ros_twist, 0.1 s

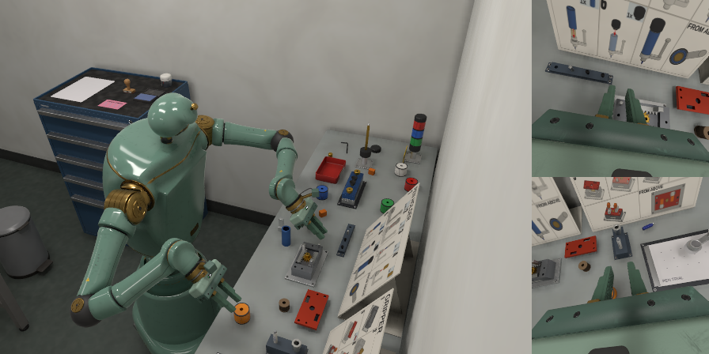R 502 -353 159, 74 0 -67, 0 -100 0, 26. L 641 55 105, 70 -4 -71, -4 -100 2, 19. Base. Camera 910 -1028 1157, -32 74 -59, 93 37 -4

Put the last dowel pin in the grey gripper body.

right_twist: {linear: {x: 0.000, y: 0.000, z: 0.000}, angular: {x: 0.00, y: 0.00, z: 0.00}}
right_gripper: {position: 0.026}
left_twist: {linear: {x: 0.093, y: 0.164, z: 0.014}, angular: {x: 0.01, y: 0.01, z: -0.29}}
left_gripper: {position: 0.030}
cmd_vel: {linear: {x: 0.000, y: 0.000}, angular: {z: 0.00}}
